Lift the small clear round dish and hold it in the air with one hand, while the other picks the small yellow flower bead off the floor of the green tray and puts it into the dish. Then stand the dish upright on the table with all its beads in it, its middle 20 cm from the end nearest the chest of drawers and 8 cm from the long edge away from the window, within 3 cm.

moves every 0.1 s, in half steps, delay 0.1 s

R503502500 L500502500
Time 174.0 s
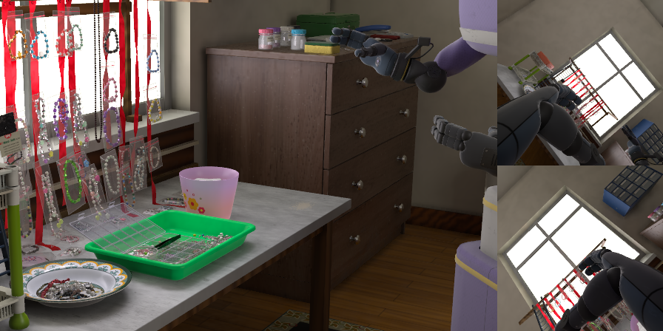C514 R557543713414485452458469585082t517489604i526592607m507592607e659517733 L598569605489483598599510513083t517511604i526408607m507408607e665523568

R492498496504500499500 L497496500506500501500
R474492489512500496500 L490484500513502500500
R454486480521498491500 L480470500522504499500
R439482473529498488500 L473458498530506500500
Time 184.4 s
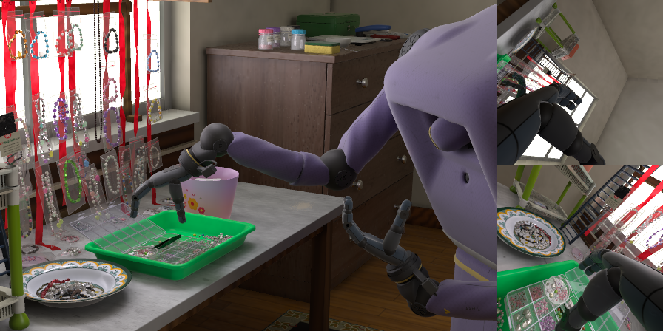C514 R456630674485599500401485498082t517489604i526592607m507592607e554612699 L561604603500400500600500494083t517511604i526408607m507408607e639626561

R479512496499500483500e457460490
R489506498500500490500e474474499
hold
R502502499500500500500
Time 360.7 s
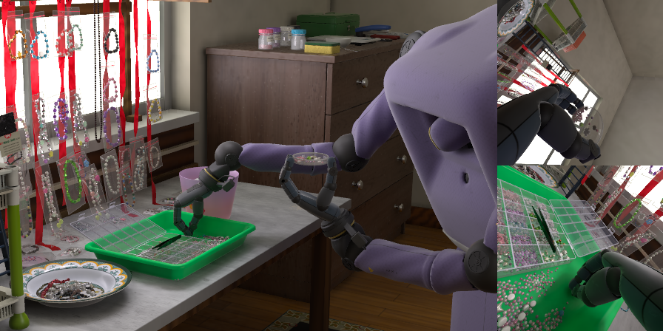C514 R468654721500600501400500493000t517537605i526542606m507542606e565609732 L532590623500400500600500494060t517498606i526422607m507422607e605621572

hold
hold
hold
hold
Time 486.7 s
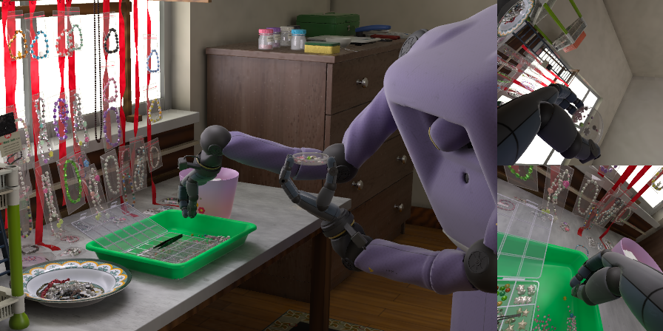C514 R469643723499599487455511589000t517537605i526546606m507546606e557611714 L532590623500400500600500494060t517498606i526422607m507422607e605621573

hold
hold
hold
hold
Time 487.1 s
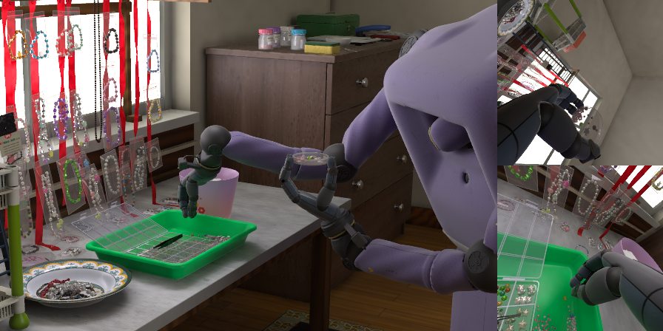C514 R469643723499599487455511589000t517537605i526546606m507546606e557611714 L532590623500400500600500494060t517498606i526422607m507422607e605621573

hold
hold
hold
hold
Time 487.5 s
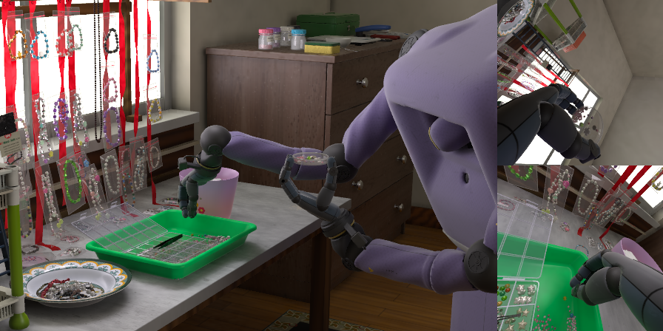C514 R469643723499599487455511589000t517537605i526546606m507546606e557611714 L532590623500400500600500494060t517498606i526422607m507422607e605621573

hold
hold
hold
hold
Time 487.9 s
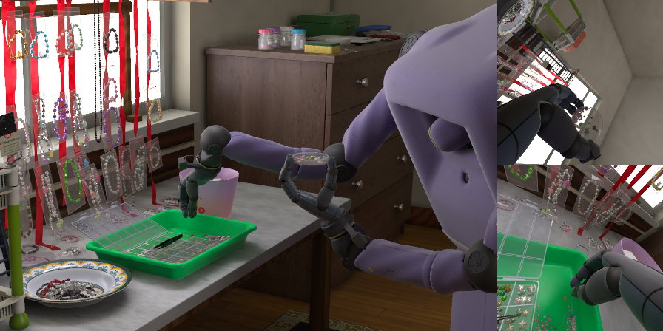C514 R469643723499599487455511589000t517537605i526546606m507546606e557611714 L532590623500400500600500494060t517498606i526422607m507422607e605621573

hold
hold
hold
hold
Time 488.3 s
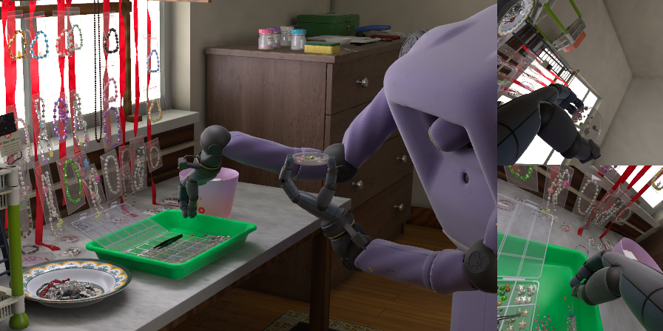C514 R469643723499599487455511589000t517537605i526546606m507546606e557611714 L532590623500400500600500494060t517498606i526422607m507422607e605621573

hold
hold
hold
hold
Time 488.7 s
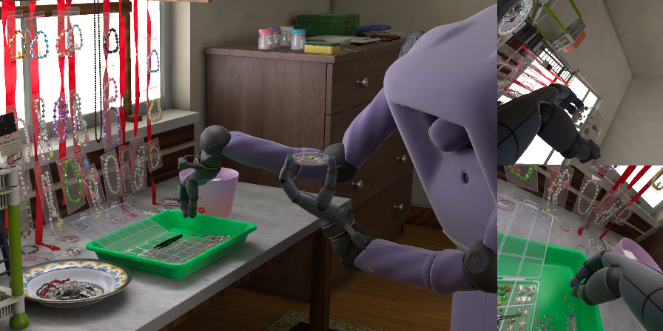C514 R469643723499599487455511589000t517537605i526546606m507546606e557611714 L532590623500400500600500494060t517498606i526422607m507422607e605621573

hold
hold
hold
hold
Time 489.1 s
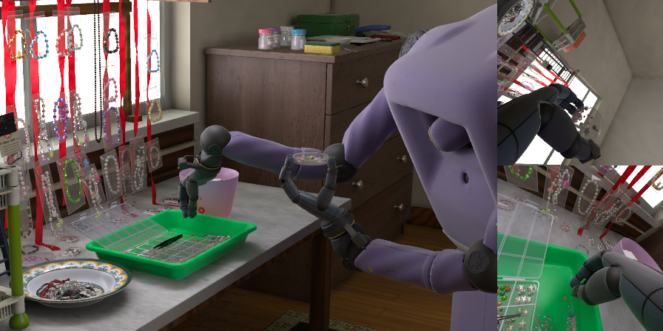C514 R469643723499599487455511589000t517537605i526546606m507546606e557611714 L532590623500400500600500494060t517498606i526422607m507422607e605621573

hold
hold
hold
hold
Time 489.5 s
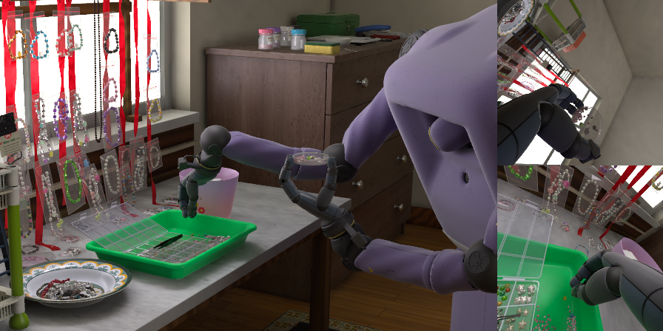C514 R469643723499599487455511589000t517537605i526546606m507546606e557611714 L532590623500400500600500494060t517498606i526422607m507422607e605621573

hold
hold
hold
hold
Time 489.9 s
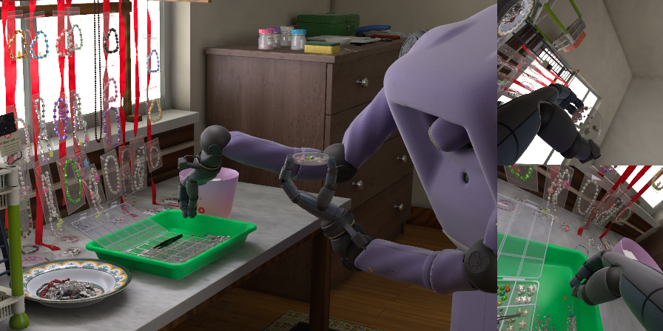C514 R469643723499599487455511589000t517537605i526546606m507546606e557611714 L532590623500400500600500494060t517498606i526422607m507422607e605621573

hold
hold
hold
hold
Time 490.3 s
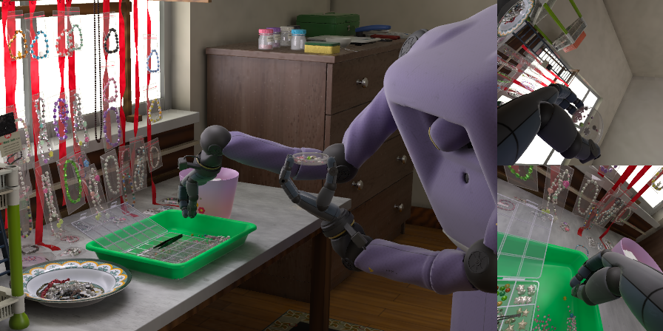C514 R469643723499599487455511589000t517537605i526546606m507546606e557611714 L532590623500400500600500494060t517498606i526422607m507422607e605621573

hold
hold
hold
hold
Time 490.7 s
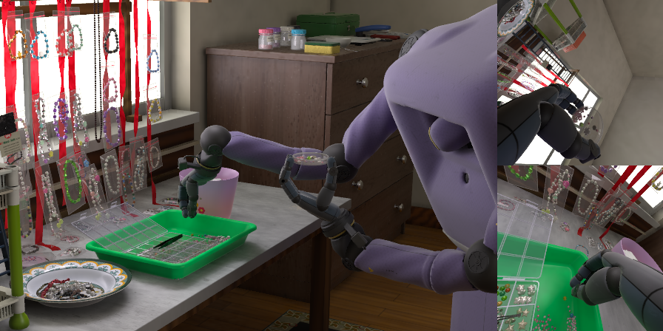C514 R469643723499599487455511589000t517537605i526546606m507546606e557611714 L532590623500400500600500494060t517498606i526422607m507422607e605621573

hold
hold
hold
hold
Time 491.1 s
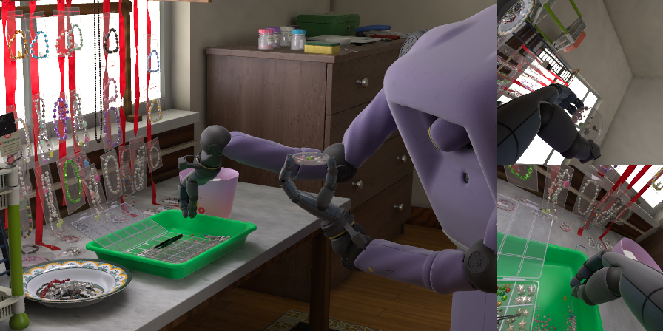C514 R469643723499599487455511589000t517537605i526546606m507546606e557611714 L532590623500400500600500494060t517498606i526422607m507422607e605621573

hold
hold
hold
hold
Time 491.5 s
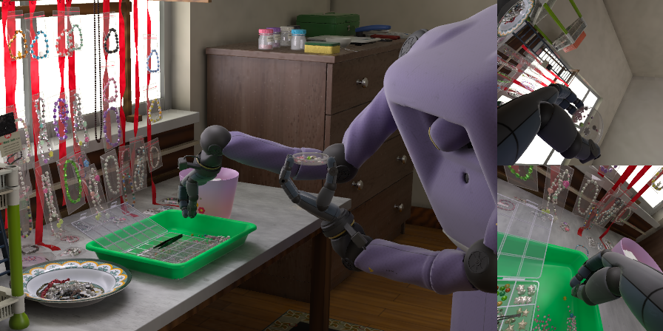C514 R469643723499599487455511589000t517537605i526546606m507546606e557611714 L532590623500400500600500494060t517498606i526422607m507422607e605621573

hold
hold
hold
hold
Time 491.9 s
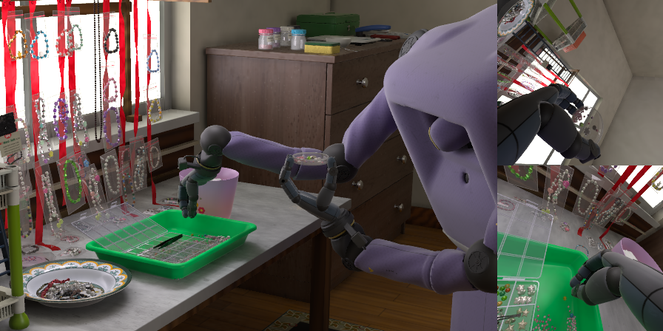C514 R469643723499599487455511589000t517537605i526546606m507546606e557611714 L532590623500400500600500494060t517498606i526422607m507422607e605621573

hold
hold
hold
hold
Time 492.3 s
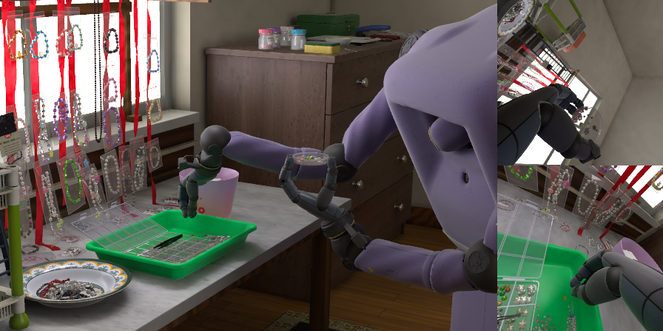C514 R469643723499599487455511589000t517537605i526546606m507546606e557611714 L532590623500400500600500494060t517498606i526422607m507422607e605621573

hold
hold
hold
hold
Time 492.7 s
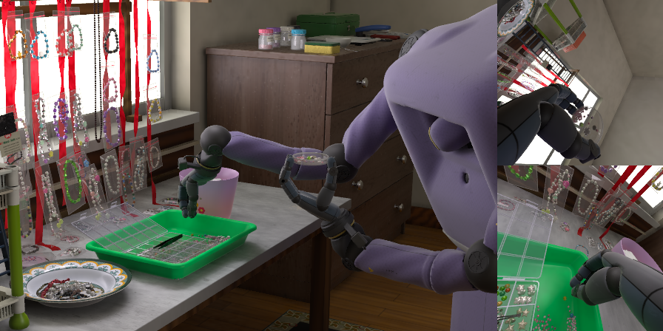C514 R469643723499599487455511589000t517537605i526546606m507546606e557611714 L532590623500400500600500494060t517498606i526422607m507422607e605621573

hold
hold
hold
hold
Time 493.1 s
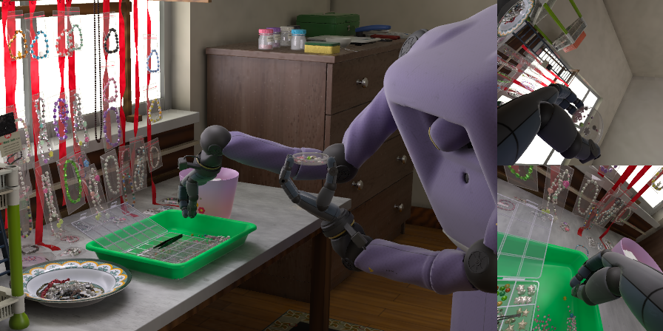C514 R469643723499599487455511589000t517537605i526546606m507546606e557611714 L532590623500400500600500494060t517498606i526422607m507422607e605621573

hold
hold
hold
hold
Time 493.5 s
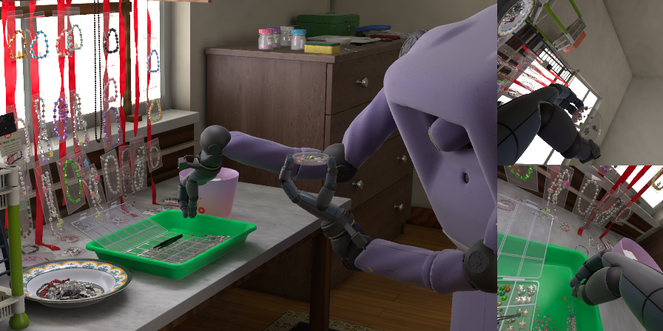C514 R469643723499599487455511589000t517537605i526546606m507546606e557611714 L532590623500400500600500494060t517498606i526422607m507422607e605621573

hold
hold
hold
hold
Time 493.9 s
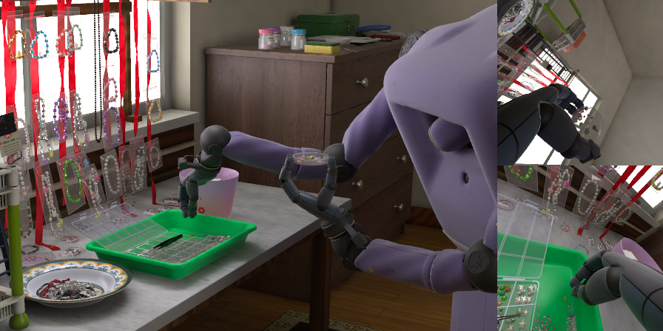C514 R469643723499599487455511589000t517537605i526546606m507546606e557611714 L532590623500400500600500494060t517498606i526422607m507422607e605621573

hold
hold
hold
hold
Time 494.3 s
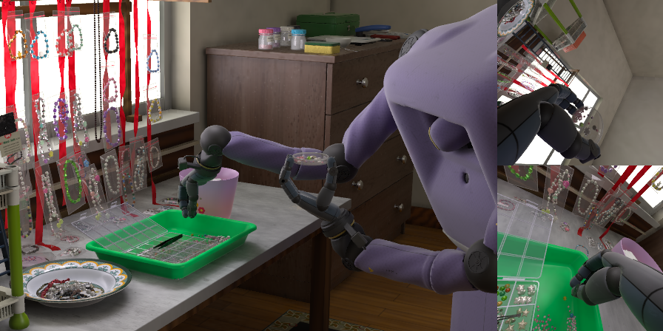C514 R469643723499599487455511589000t517537605i526546606m507546606e557611714 L532590623500400500600500494060t517498606i526422607m507422607e605621573

hold
hold
hold
hold
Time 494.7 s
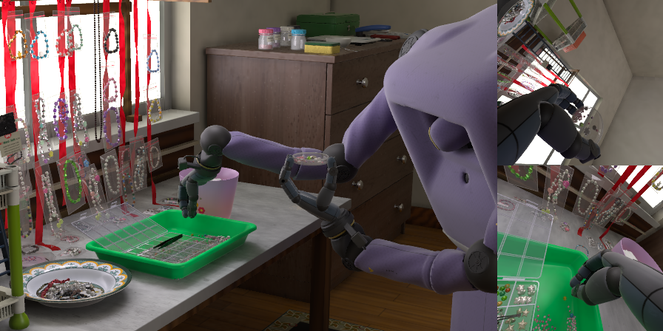C514 R469643723499599487455511589000t517537605i526546606m507546606e557611714 L532590623500400500600500494060t517498606i526422607m507422607e605621573

hold
hold
hold
hold
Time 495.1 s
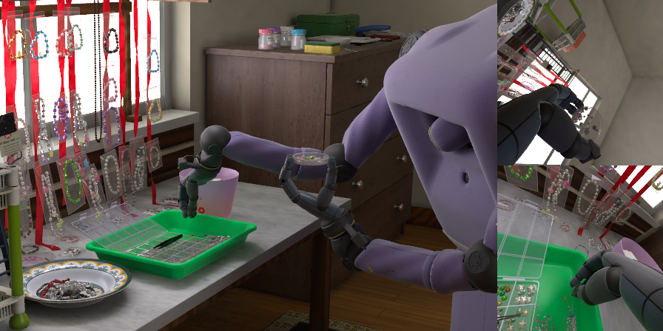C514 R469643723499599487455511589000t517537605i526546606m507546606e557611714 L532590623500400500600500494060t517498606i526422607m507422607e605621573

hold
hold
hold
hold
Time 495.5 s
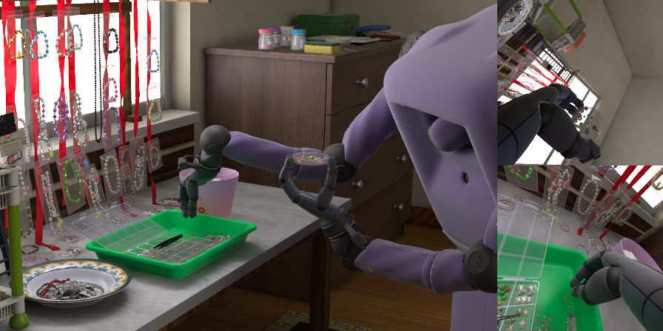C514 R469643723499599487455511589000t517537605i526546606m507546606e557611714 L532590623500400500600500494060t517498606i526422607m507422607e605621573

hold
hold
hold
hold
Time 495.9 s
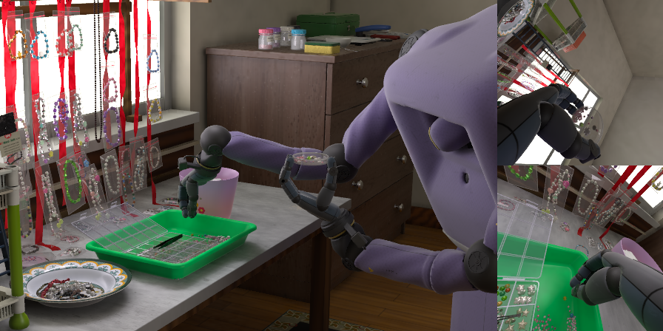C514 R469643723499599487455511589000t517537605i526546606m507546606e557611714 L532590623500400500600500494060t517498606i526422607m507422607e605621573

hold
hold
hold
hold
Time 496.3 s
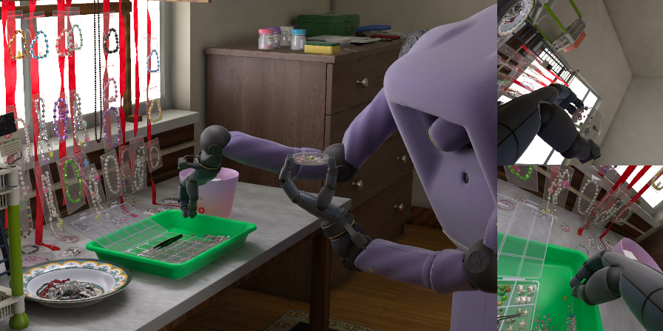C514 R469643723499599487455511589000t517537605i526546606m507546606e557611714 L532590623500400500600500494060t517498606i526422607m507422607e605621573

hold
hold
hold
hold
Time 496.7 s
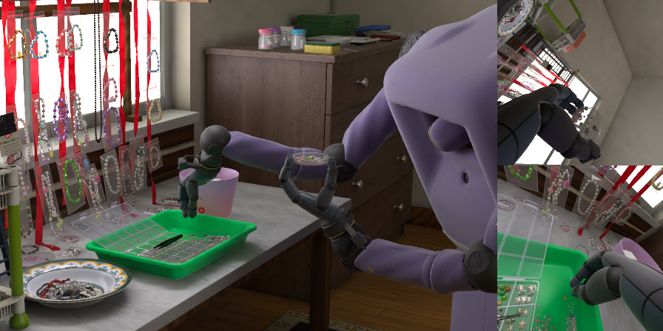C514 R469643723499599487455511589000t517537605i526546606m507546606e557611714 L532590623500400500600500494060t517498606i526422607m507422607e605621573

hold
hold
hold
hold
